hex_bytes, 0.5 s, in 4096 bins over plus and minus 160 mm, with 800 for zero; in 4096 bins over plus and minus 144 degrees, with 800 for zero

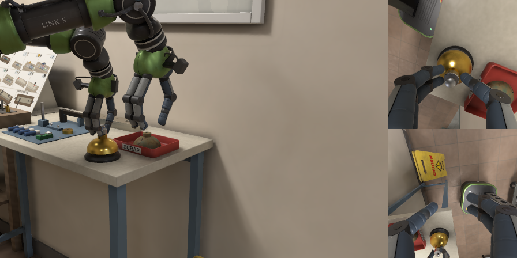R -82 159 707, -4 100 -5, -59 -7 -80, 50, tips 0 -34 145, 12 33 146, -12 33 147. L -238 238 918, -4 99 -11, 33 12 94, 27, tips 0 23 145, 12 -22 146, -12 -22 146. Base. Camera 1196, 1 24 97, 100 -4 0

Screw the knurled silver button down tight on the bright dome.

8008008008008008009A980080080080080080080080080081D7EC7EE7FF79D479BFD8008008008007F480D800800800800800800
